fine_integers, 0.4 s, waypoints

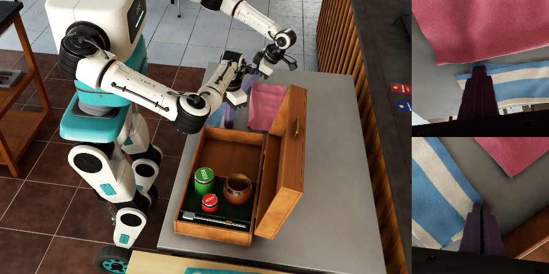R 426 -13 17, 0 0 -100, 57 -82 0, 2. L 475 203 17, -48 5 -88, -10 -100 0, 0. Base. Camera 451 -1074 973, -7 72 -69, 99 10 0
42569,-1307,1711,-29956,-9391,0,160,47524,20349,1737,-30186,1509,7710,0,0,0,0

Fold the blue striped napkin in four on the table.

42631,-1589,1811,-29236,-9162,308,0,47556,20957,1438,-30191,1502,7691,9,0,5,-2
